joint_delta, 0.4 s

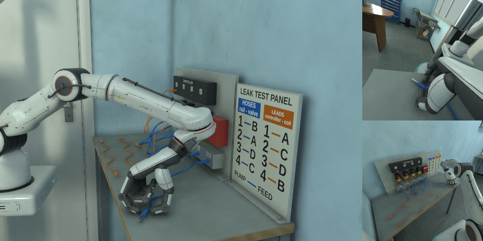R joints 24 50 58 -70 135 122, 553 -342 1, -5 -24 -97, -98 19 0, 10, tips 25 44 155, 25 89 157, 9 62 105, -14 57 94, -30 55 85. Torso joints 403. Base. Camera 545 -1131 436, 12 97 -21, 99 -12 2

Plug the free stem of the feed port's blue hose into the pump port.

R500500503505494505499t500501500i500498500m500500500r500500500l500500500 B500500500
